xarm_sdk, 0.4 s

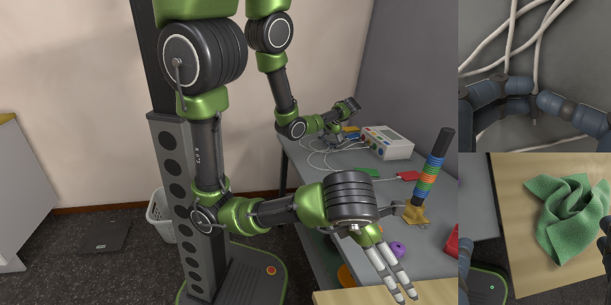R 447 -216 172, 55 1 -84, 33 -92 20, 126, tips 0 -75 146, 12 74 147, -12 74 147. L 332 593 -2, 6 -2 -100, -95 31 -7, 3, tips 0 10 125, 12 -9 130, -12 -10 130. Base. Camera 298 -621 639, -35 79 -50, 92 38 -5
right.set_servo_cartesian([447.0, -215.8, 172.4, 166.4, -30.5, 26.6])
right.set_gripper_position(850)
right.move_thumb(0.0, -74.8, 145.6)
right.move_index(11.5, 73.6, 146.7)
right.move_middle(-11.5, 73.6, 146.7)
left.set_servo_cartesian([332.4, 593.3, -2.2, -176.3, 0.1, -108.0])
left.set_gripper_position(17)
left.move_thumb(0.0, 10.2, 125.4)
left.move_index(11.5, -8.9, 129.7)
left.move_middle(-11.5, -10.1, 129.9)
base.move(0.0, 0.0, 0.0)

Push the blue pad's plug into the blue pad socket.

right.set_servo_cartesian([447.3, -214.9, 172.4, 166.4, -30.4, 26.6])
left.set_servo_cartesian([340.9, 588.5, 19.1, -176.0, -0.5, -113.7])
left.set_gripper_position(0)
left.move_thumb(0.0, -4.4, 116.5)
left.move_index(11.5, 4.6, 122.0)
left.move_middle(-11.5, 3.9, 122.0)
base.move(0.1, 0.0, 0.0)
